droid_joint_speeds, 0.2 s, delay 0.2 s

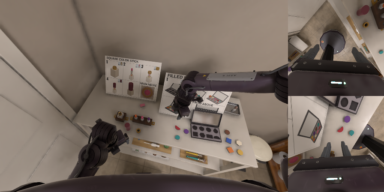R joints 90 36 -123 90 -57 0 -136, 483 -207 977, 0 0 -100, -98 -18 0, 34. L joints -25 13 -23 132 6 -104 53, 284 131 1014, 0 0 -100, 53 -85 0, 110. Torso joints 929. Base. Camera 129 -2 1632, 61 -1 -80, -1 -100 0

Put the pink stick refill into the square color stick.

[0.00, 0.01, 0.00, 0.01, 0.00, 0.00, 0.00, 0.69, 0.00, 0.01, -0.01, 0.00, 0.00, 0.00, 0.01, 0.00, 0.000, 0.016, 0.281, -0.09]
